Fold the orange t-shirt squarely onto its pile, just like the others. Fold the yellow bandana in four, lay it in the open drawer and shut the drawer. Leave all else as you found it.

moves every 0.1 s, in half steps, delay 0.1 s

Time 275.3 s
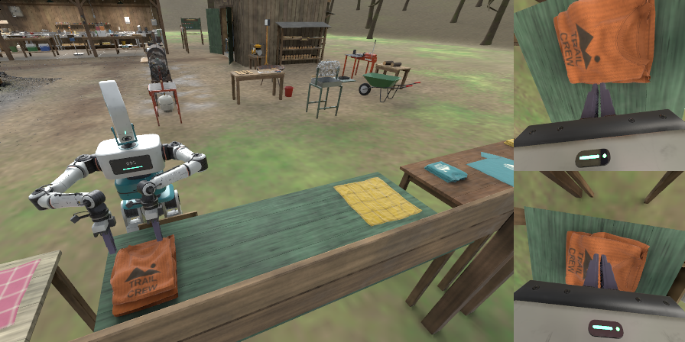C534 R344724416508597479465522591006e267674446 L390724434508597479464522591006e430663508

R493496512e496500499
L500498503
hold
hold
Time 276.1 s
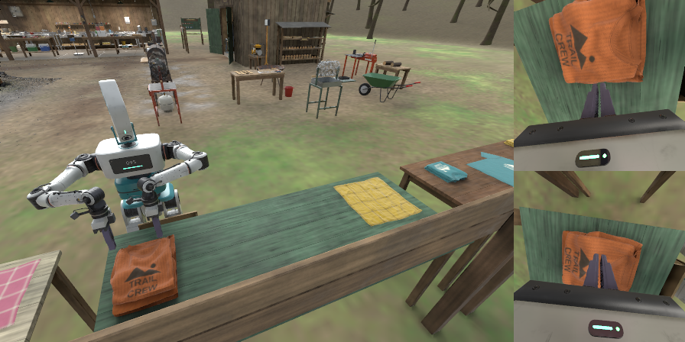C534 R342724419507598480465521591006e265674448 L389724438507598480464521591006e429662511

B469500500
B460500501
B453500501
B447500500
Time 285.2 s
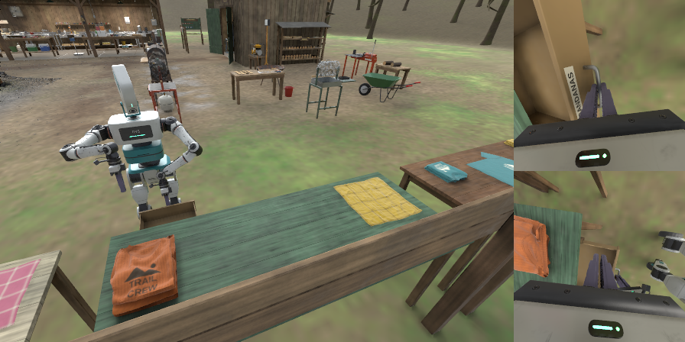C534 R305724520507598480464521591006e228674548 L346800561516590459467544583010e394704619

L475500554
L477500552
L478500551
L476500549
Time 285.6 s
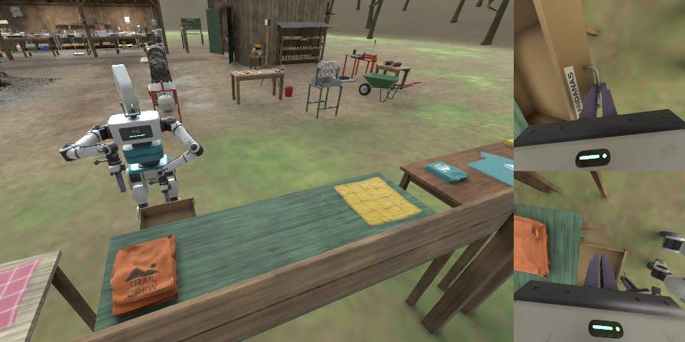C534 R305724520507598480464521591006e228674548 L343800569516590459467544583010e395706621

L477500548e498504499
L480502545
L480502540
L481500536
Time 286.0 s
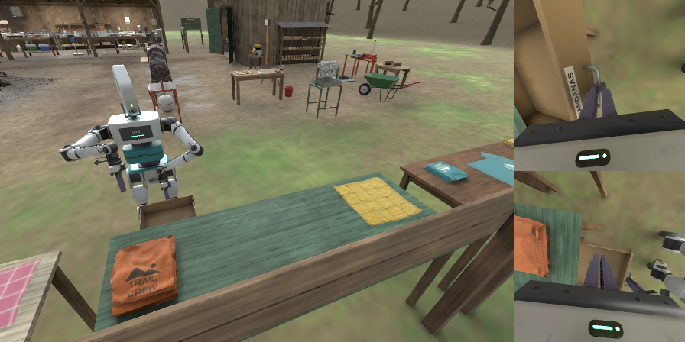C534 R305724520507598480464521591006e228674548 L340800576516590459467544583010e395708622

L484500528
hold
hold
hold
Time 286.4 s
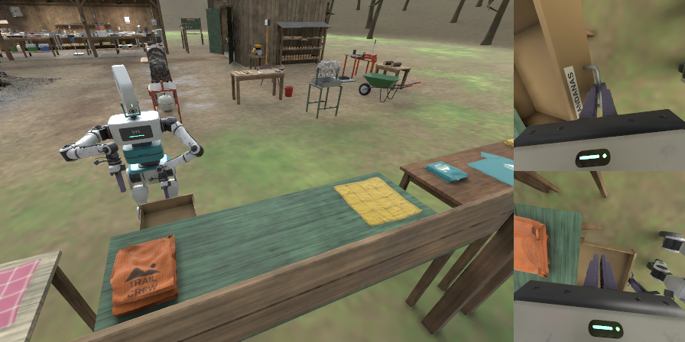C534 R305724520507598480464521591006e229674548 L339800578517590459467544583010e395708622

L494500505504500501495
L497500498504500501516
L498500496
hold
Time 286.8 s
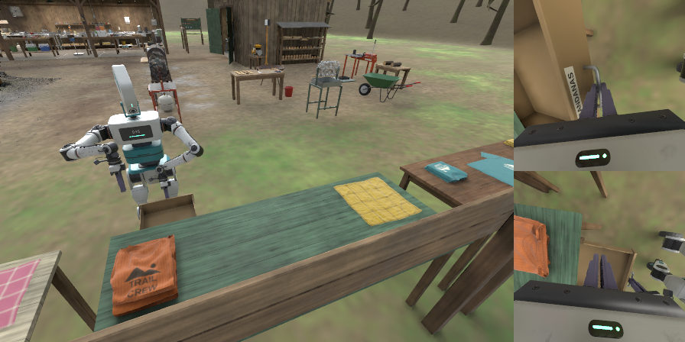C534 R305724520507598480464521591006e229674548 L339800578516591461466542584010e394708622

hold
hold
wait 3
L498498503
L495494506
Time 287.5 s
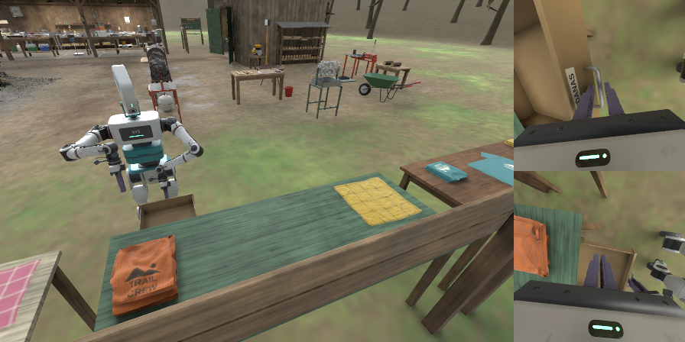C534 R305724520507598480464521591006e229674548 L339800578516591461466542584026e394708621

L493488512
L493478517499502502500
L495468516
R500500500500500500503 L497460515
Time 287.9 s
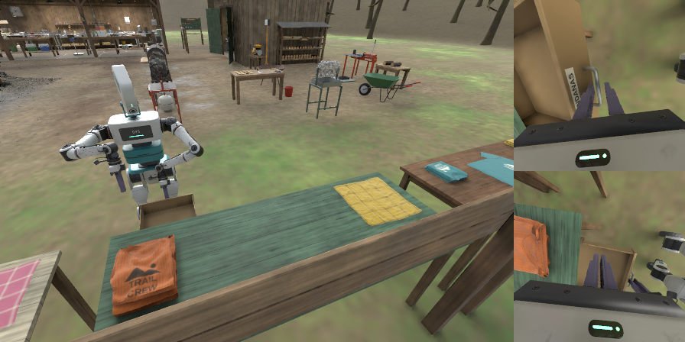C534 R305724520507598480464521591006e229674548 L337796581515590460467543584026e396706622

L497452510502500501500
R498502499500500500505 L499444504504500501503e512464494
R496506495502500501500 L506430499509500502500e515450493
R493512492504500501503 L512416494512500504500e522438501
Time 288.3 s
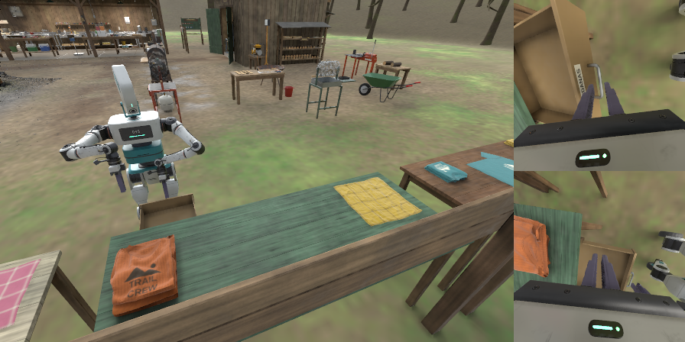C534 R305724520507598480464521591011e228674548 L337785583514591462467541585026e399699622

R493518490506500502500 L518408493515500506500e527430510
R491520488506500502503 L522408491517500507500
R491520488506500502500 L524420488517500507500
R489518487506502502504 L526434485516498505503
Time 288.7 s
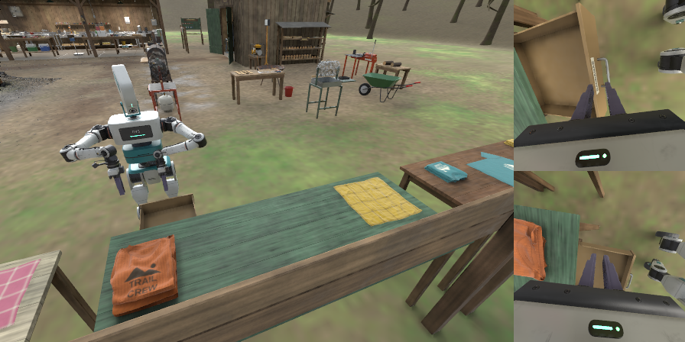C534 R303728518506599485464516592017e228676548 L341764581510596473465529589029e405684625

R492516487506502502500 L529448481515500503500
R493516490506500502503 L534458478514500505500
R493516490505500504500 L540462472514500505500
R493516490505500504504 L546464464512500504500
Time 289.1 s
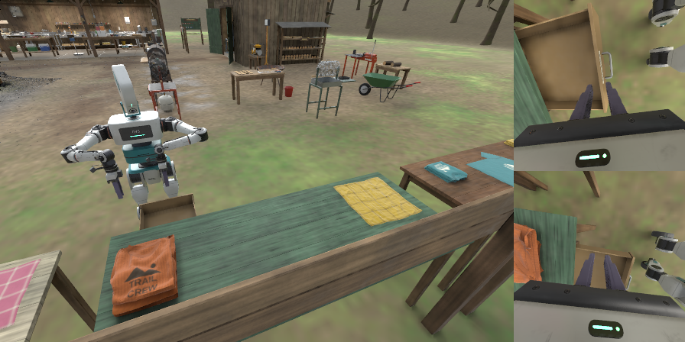C534 R301732515504599490464511593024e230678548 L348753576506598484464517592032e407678628

R493518490506500502500 L552468456508500503500
R491518488506500502503 L557470450508500503503
R491516488504500501500 L563472445508500503500
R493516490504500501504 L567476440508500503505
